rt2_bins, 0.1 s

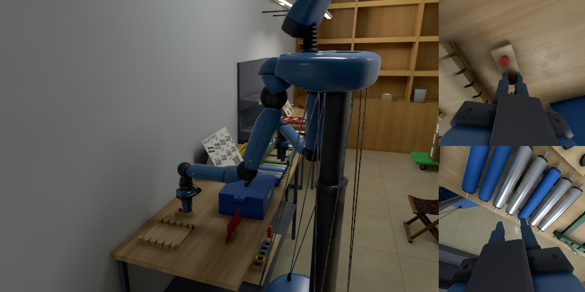R 343 -357 993, 1 -1 -100, 85 -52 1, 36. L 486 366 891, 0 0 -100, -20 -98 0, 16. Base. Camera -607 1412 1700, 61 -74 -30, -77 -63 -2

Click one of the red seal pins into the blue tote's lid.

0 128 128 128 128 128 128 157 128 128 132 128 128 128 254 128 128 128
